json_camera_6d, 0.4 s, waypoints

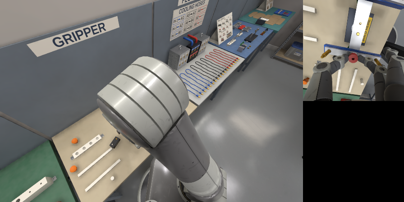R -138 206 771, 0 60 80, 80 49 -36, 24, tips 0 -26 176, 30 95 176, 0 21 178, -30 95 177. Base. Camera 1725, 0 -59 -80
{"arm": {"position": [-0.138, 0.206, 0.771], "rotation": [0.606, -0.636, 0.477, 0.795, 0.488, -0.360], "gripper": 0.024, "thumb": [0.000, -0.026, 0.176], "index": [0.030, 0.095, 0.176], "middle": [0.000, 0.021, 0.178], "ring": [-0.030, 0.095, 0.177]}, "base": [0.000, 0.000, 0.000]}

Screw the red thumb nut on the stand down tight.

{"arm": {"position": [-0.138, 0.206, 0.770], "rotation": [0.628, -0.623, 0.466, 0.778, 0.506, -0.373], "gripper": 0.009, "thumb": [0.000, -0.014, 0.172], "index": [0.030, 0.094, 0.177], "middle": [0.000, 0.004, 0.171], "ring": [-0.030, 0.094, 0.177]}, "base": [0.000, 0.000, 0.000]}
